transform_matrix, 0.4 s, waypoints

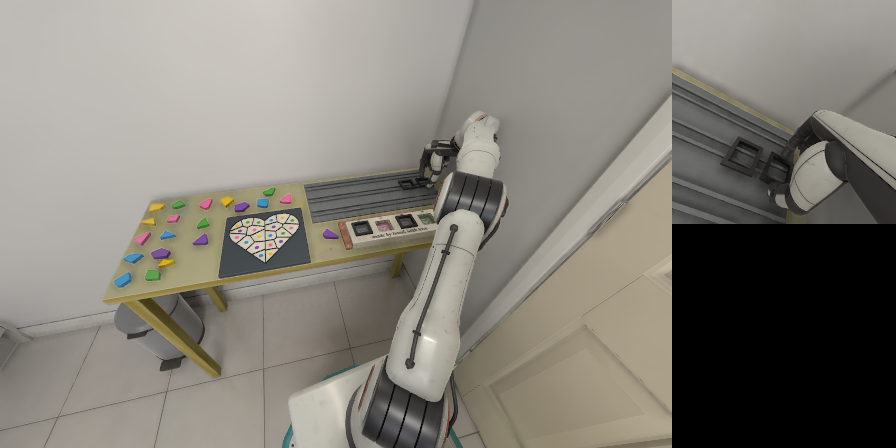R 688 -501 39, 2 9 -100, 97 -23 0, 29, tips 21 31 176, 21 102 178, 9 61 97, -14 57 87, -30 57 78. Base. Camera 19 126 603, 68 -25 -70, -34 -94 0
matrix: 0.231 0.973 0.024 0.688 0.969 -0.232 0.086 -0.501 0.090 0.003 -0.996 0.039; gripper: 0.029; thumb: 0.021 0.031 0.176; index: 0.021 0.102 0.178; middle: 0.009 0.061 0.097; ring: -0.014 0.057 0.087; little: -0.030 0.057 0.078
base: 0.000 0.000 0.000

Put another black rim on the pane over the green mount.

matrix: 0.231 0.973 0.024 0.685 0.969 -0.232 0.086 -0.499 0.089 0.003 -0.996 0.053; gripper: 0.015; thumb: 0.021 0.037 0.176; index: 0.022 0.096 0.177; middle: 0.009 0.062 0.094; ring: -0.015 0.060 0.083; little: -0.030 0.058 0.075
